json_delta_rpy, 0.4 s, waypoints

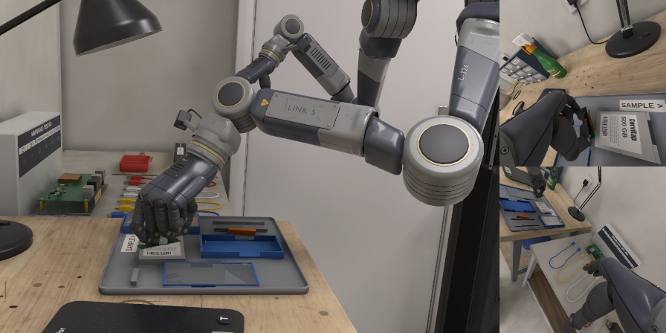R 367 -331 1084, 0 1 -100, 91 42 0, 96, tips 15 -12 123, 21 106 124, 4 106 125, -13 107 122, -28 104 102. L 578 206 941, 2 -3 -100, -83 -55 0, 3, tips 18 -34 106, 19 -58 108, 6 -45 63, -10 -42 56, -22 -42 51. Base. Camera 578 915 1224, -17 -96 -22, -99 16 6

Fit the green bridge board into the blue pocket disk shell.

{"right": {"position": {"x": -0.2, "y": -0.2, "z": -0.1}, "rotation": {"roll": -0.1, "pitch": 0.0, "yaw": 0.0}, "thumb": {"thumb_x": 0.0, "thumb_y": 0.1, "thumb_z": 0.0}}, "left": {"position": {"x": -14.8, "y": -14.7, "z": 0.9}, "rotation": {"roll": -0.3, "pitch": -0.2, "yaw": -26.8}, "grip": 0.00, "thumb": {"thumb_x": 0.0, "thumb_y": -4.0, "thumb_z": -2.2}, "index": {"index_x": 0.3, "index_y": 4.3, "index_z": -2.0}, "middle": {"middle_x": 0.0, "middle_y": 0.7, "middle_z": -0.4}, "ring": {"ring_x": -0.1, "ring_y": -0.2, "ring_z": -0.1}, "little": {"little_x": 0.3, "little_y": 0.0, "little_z": -0.1}}}
